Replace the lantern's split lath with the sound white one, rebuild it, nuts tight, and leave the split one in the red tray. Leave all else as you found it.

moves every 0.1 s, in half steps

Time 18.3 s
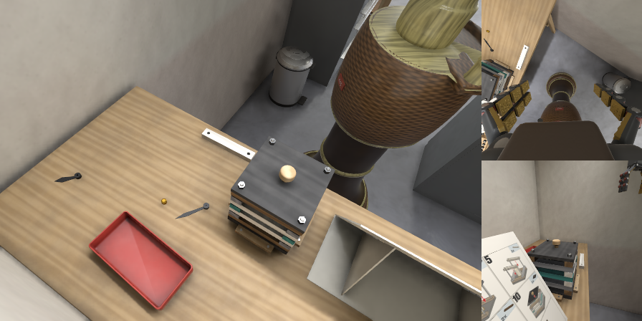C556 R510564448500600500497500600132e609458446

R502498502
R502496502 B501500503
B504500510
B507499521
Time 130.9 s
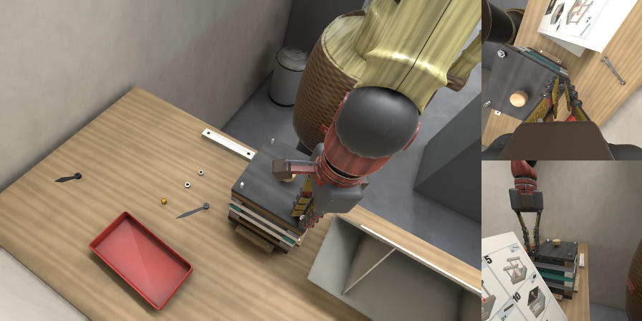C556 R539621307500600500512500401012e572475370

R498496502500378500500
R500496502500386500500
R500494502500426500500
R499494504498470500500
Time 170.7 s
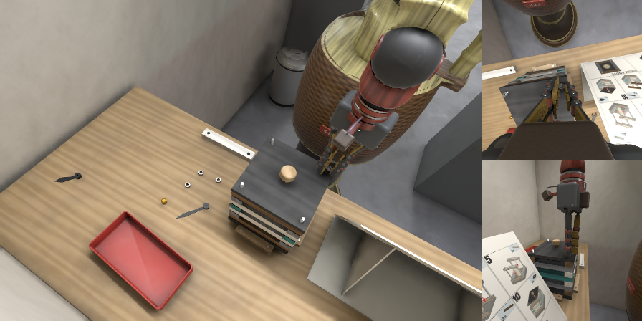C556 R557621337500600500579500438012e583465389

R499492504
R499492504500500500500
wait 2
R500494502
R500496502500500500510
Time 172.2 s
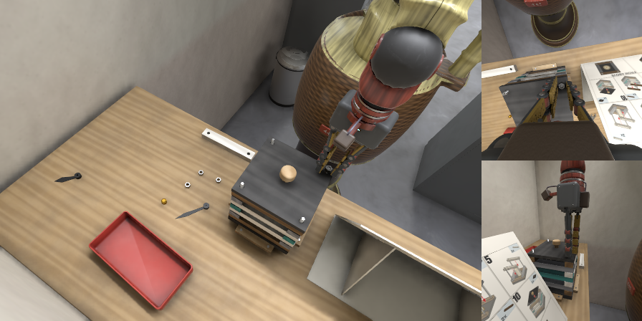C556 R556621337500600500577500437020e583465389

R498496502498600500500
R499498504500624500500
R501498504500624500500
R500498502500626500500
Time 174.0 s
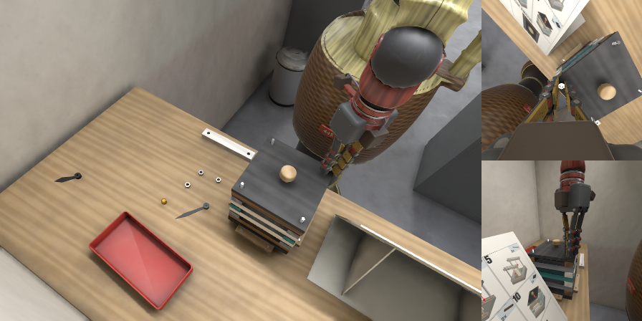C556 R556621337500600500408500461012e583465389

R501496504500406498500
R501496504500384498500
R501496504500384500500
R500498502500384500500
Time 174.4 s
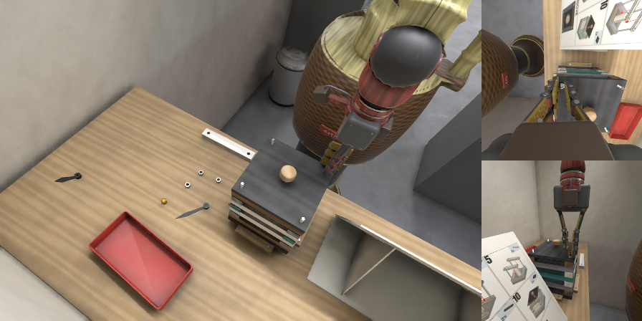C556 R556621337500600500466500406012e583465389

R500498502500384500500
R499498504500382498500
R499496504500382498500
R500496502500382500500
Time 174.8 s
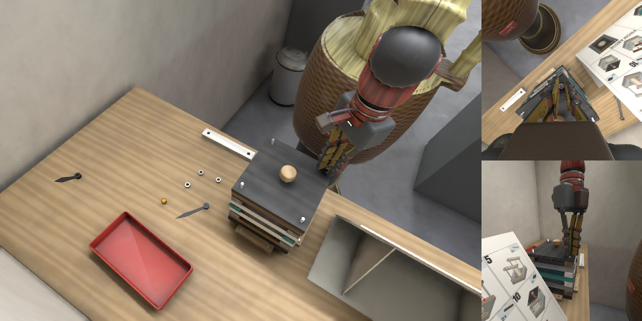C556 R556621337500600500547500412012e583465389

R500496502500390500500
R501496504500430500500
R499494504
R498494502498496500500
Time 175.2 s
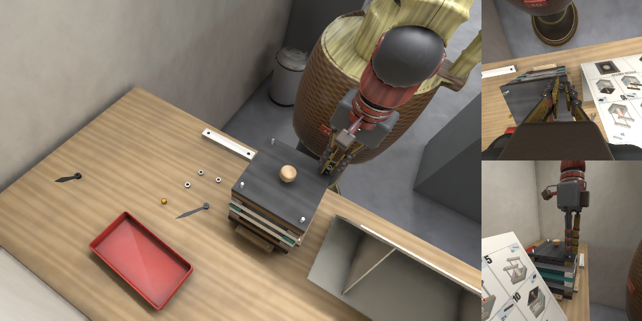C556 R556620337500600500579500438012e583465389

hold
hold
R501486504
R497476505
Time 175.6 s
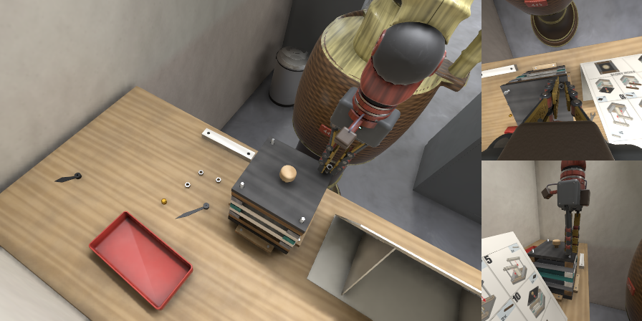C556 R556619337500600500579500438012e584464390

R485466509500504500500
R468466516502510498500
R441472524500528500500
R418480532500548500500
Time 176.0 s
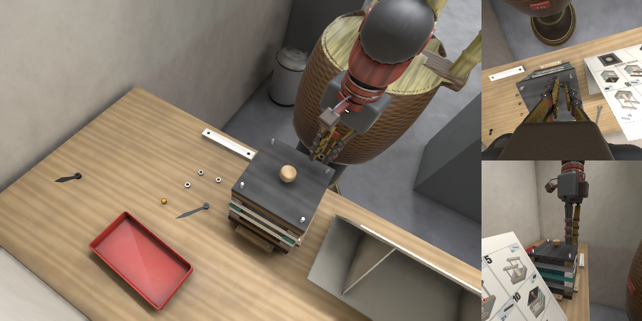C556 R548613340500600499570499428012e583462395

R401490539500574500500
R394494542502592502500
R392500545502602502500
R390504543503604504500
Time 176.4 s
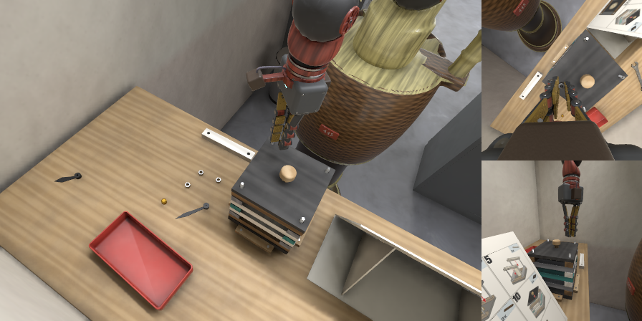C556 R526613348502600499512499401012e575463396

R390512545503604504500
R390518543503604504500
R394526542503604504500
R396534542503606504500
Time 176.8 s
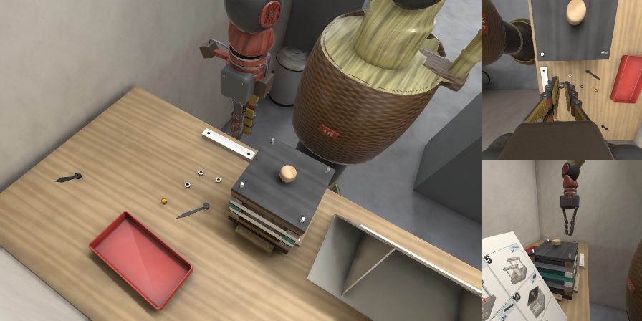C556 R503617356501600500442501419012e561468395

R401546541501606504500
R405556538500604502500
R414570533500604502500
R424580529503604504500
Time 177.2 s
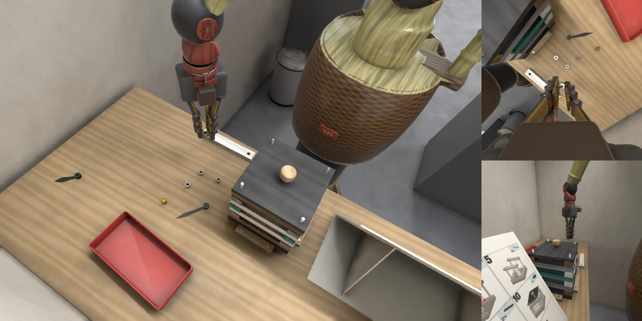C556 R484630363502600499402501479012e544478394

R441594524503604504500
R454600518501600504500
R472604513501584504500
R483600507501560504500
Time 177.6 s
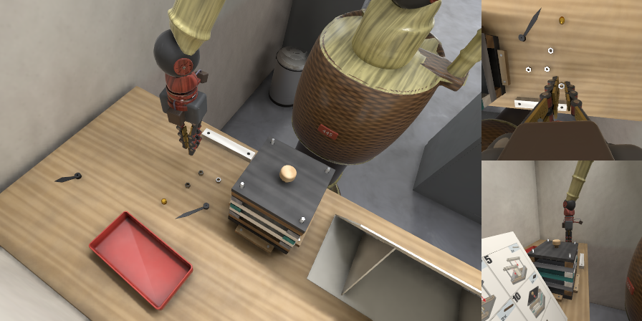C556 R475651366501600500409501542012e529493391

R494584503500534502500
R500564500498516502500
R504544501
R504528501
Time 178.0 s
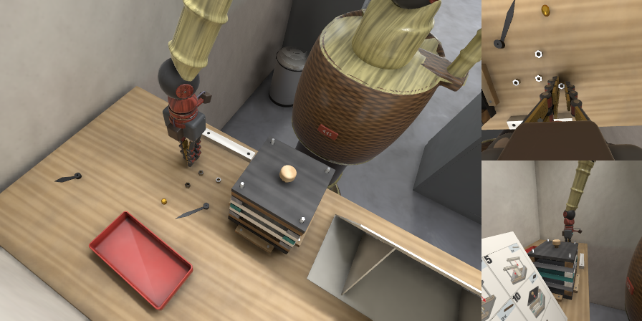C556 R474664367500600500415500552012e522503388

R502510500
R502502500
hold
hold
R502496500
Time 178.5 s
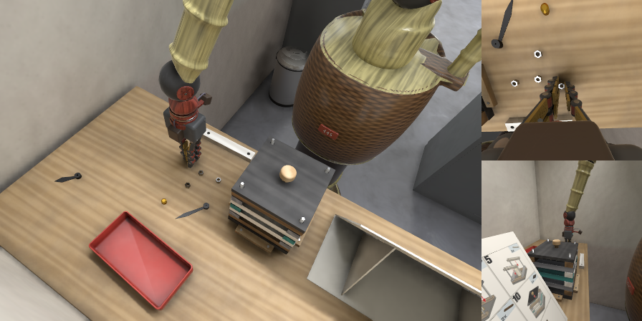C556 R474665367500600500415500552012e522505388

hold
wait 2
R504498501500500500515
hold
hold
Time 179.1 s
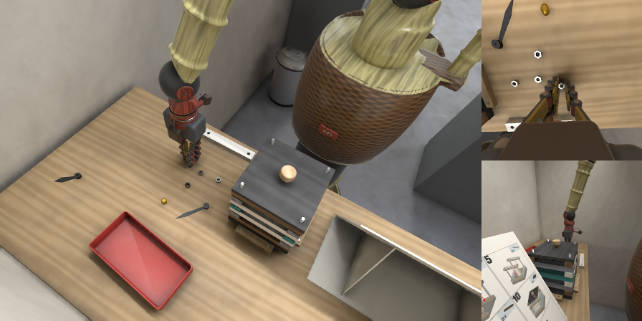C556 R474665367500600500415500552012e522505388

hold
hold
hold
hold
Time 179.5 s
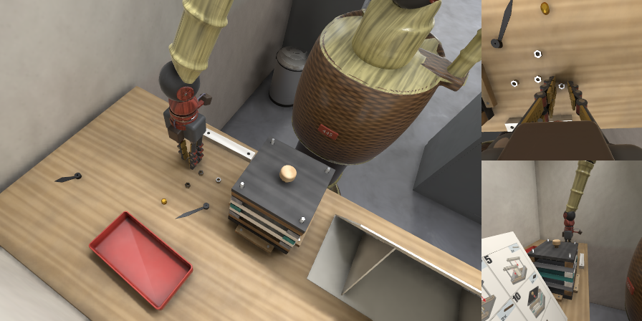C556 R474665367500600500415500552027e522505388

R502494500
hold
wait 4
R504496499
hold
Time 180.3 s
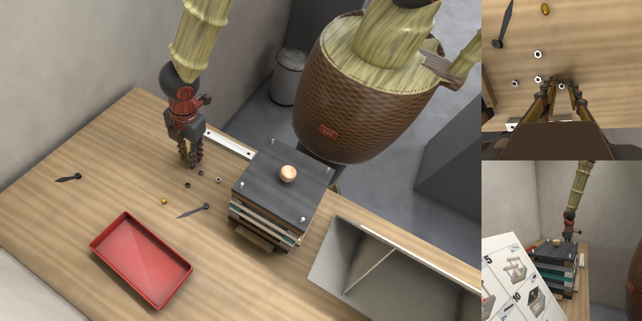C556 R474665366500600500415500552027e522505388

hold
R504498499
hold
R502496500
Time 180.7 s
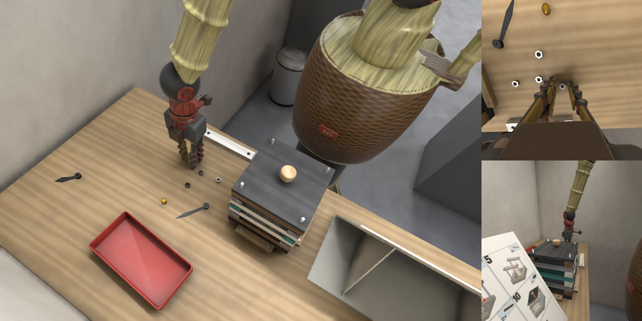C556 R474665366500600500415500552027e522505388

R502484500
R502468500500500500525
R504442499
R506418499
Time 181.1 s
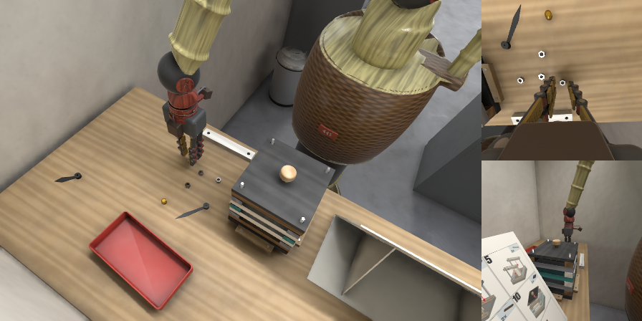C556 R474657366500600500415500552027e524500389

R511394496
R519380491
R530374483
R540374475
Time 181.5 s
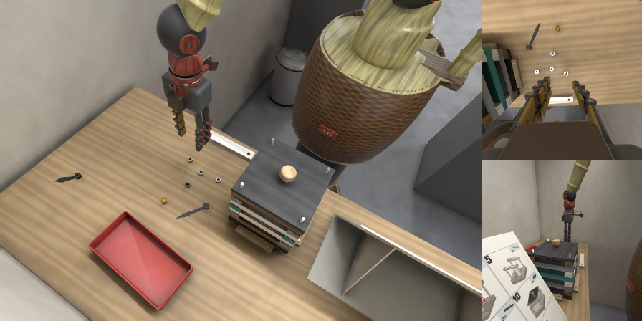C556 R478633364500600499414500552052e537484393

R555384466
R566392458
R581410450
R592424444
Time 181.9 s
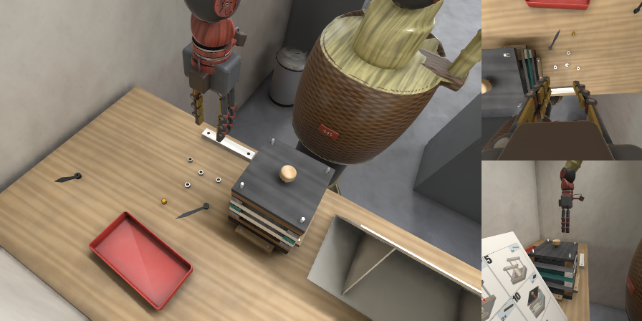C556 R493613355499600500414500552052e554471395

R603444438
R608460433
R612476432
R612486432500500498500
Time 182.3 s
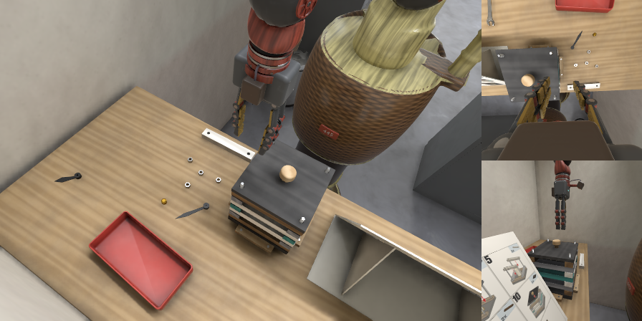C556 R515605341499600500415499552052e569464394

R603498438
R590504446
R567512462
R541518477
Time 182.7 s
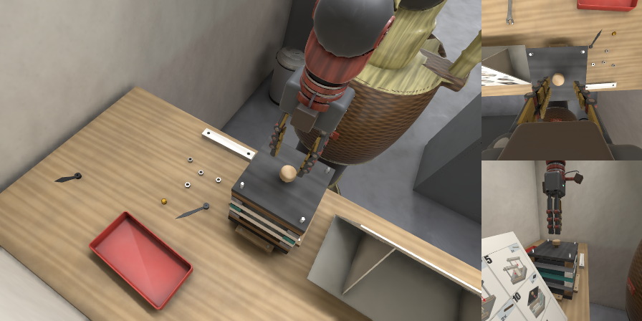C556 R532607331499600500414499552052e576464391

R517524491
R504524499
R501516504
hold
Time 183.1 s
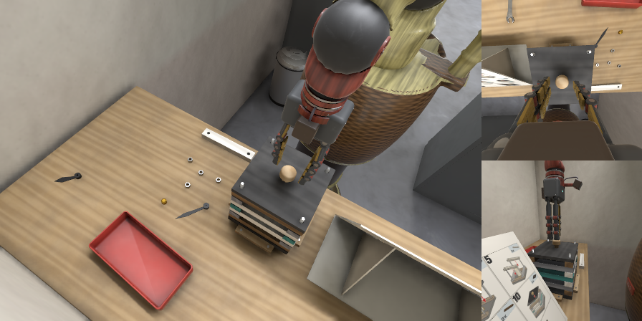C556 R532612331500600500414500552052e575465388

hold
hold
R500498502
hold
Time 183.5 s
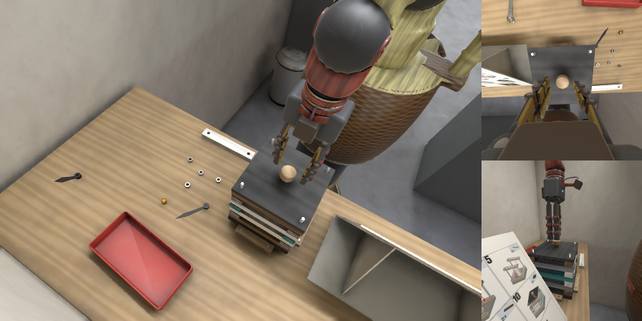C556 R533612331500600500414500552052e575465388

R498498502
R497498505
R497498505
hold
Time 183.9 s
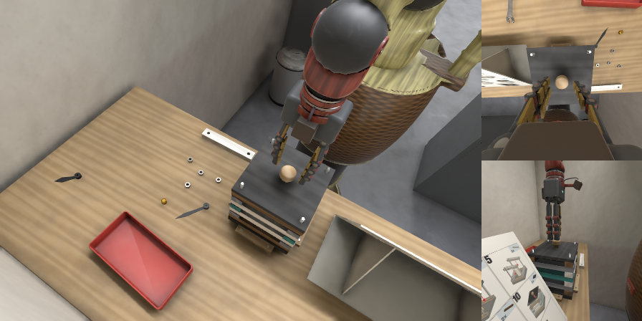C556 R532612331500600500414500552052e575466388

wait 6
R501496504
hold
hold
hold
R501510504
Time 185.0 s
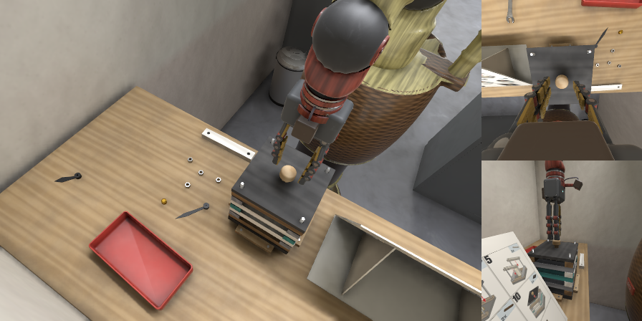C556 R532612331500600500414500552052e575465388

R501522504
R503528504
R500526502500500500460
R501522504500500500460
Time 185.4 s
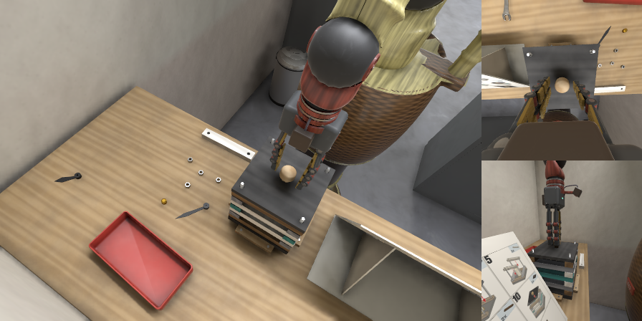C556 R533618331500600500415500552052e573468385

R501516504500500500460
R501506504
R501500504500500500460
R498498502500500500460
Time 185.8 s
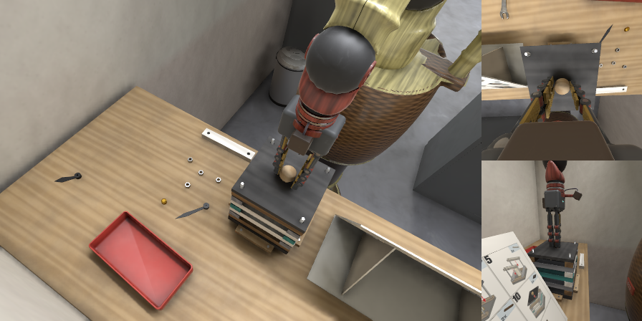C556 R533620331500600500415500552033e572469384

R498498502498500500464
hold
R500498502
R500498502500500500500
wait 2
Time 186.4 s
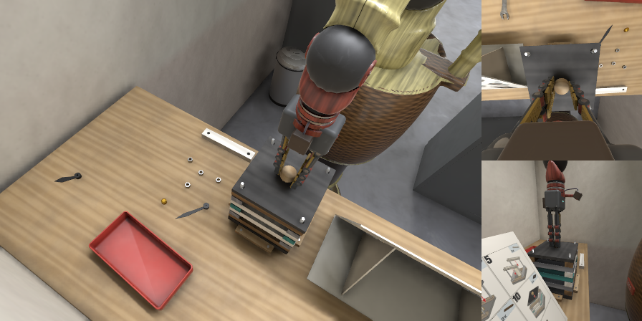C556 R533620331500600500415500552032e572469384

R500484502
R500470502
R500458502
R500456502
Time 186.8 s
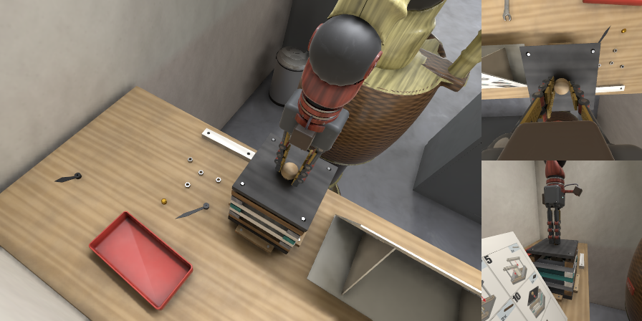C556 R533615331500600500414500552032e574467386

R495456495
R488458480
R475466449
R462476421
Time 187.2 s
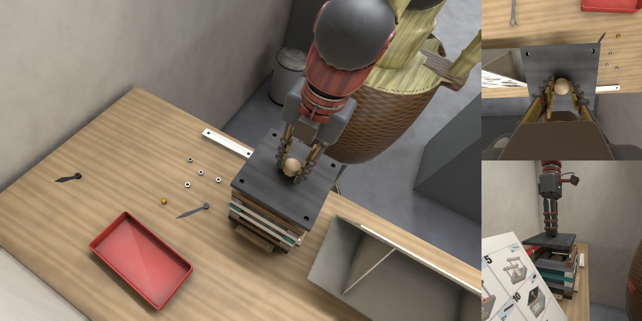C556 R531608326500600500415500552032e574465387

R450484399
R447492389
R446498385
R446508387
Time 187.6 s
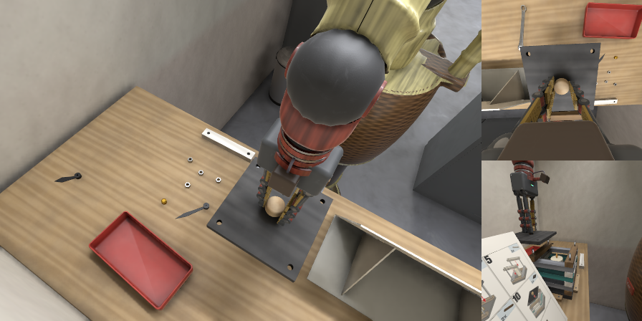C556 R520606303501600501414500552032e566473372

R450530395
R453556404
R462584421
R469602438
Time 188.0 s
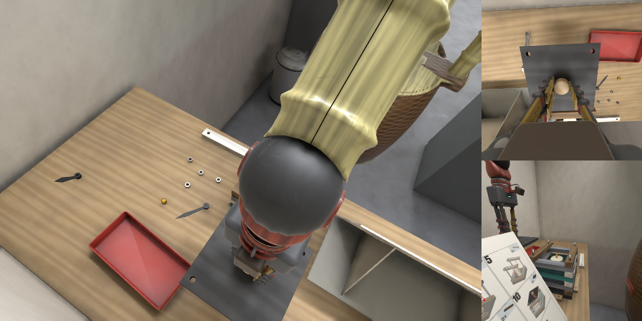C556 R511617282501600501414500552032e557489355

R479616459
R486620476
R492618487
R497610494
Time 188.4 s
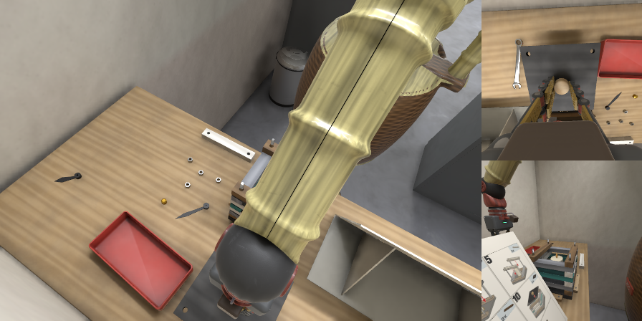C556 R508642274501600501414500552032e551507344

R498588500
R499564504
R499538506
R501524506
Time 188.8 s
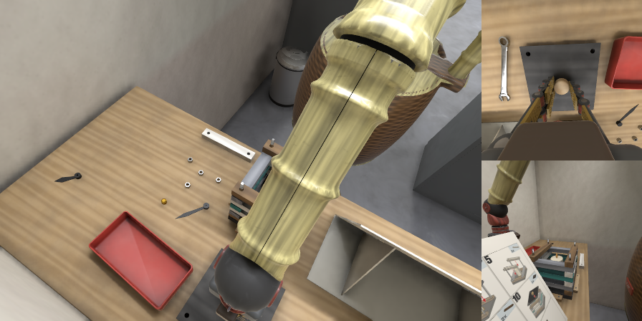C556 R507658274500600500414500552032e549517340

R501508504
hold
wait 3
R501500504500500500519
hold
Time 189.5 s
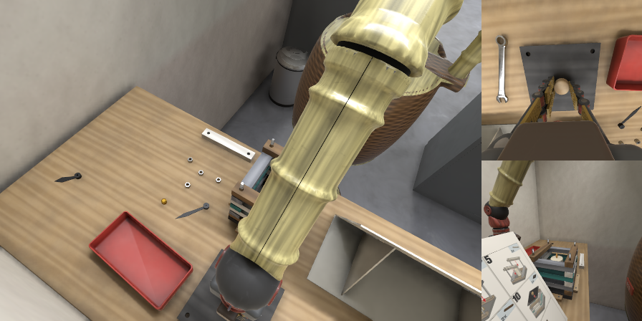C556 R507659274500600500414500552032e548518340

hold
hold
hold
hold
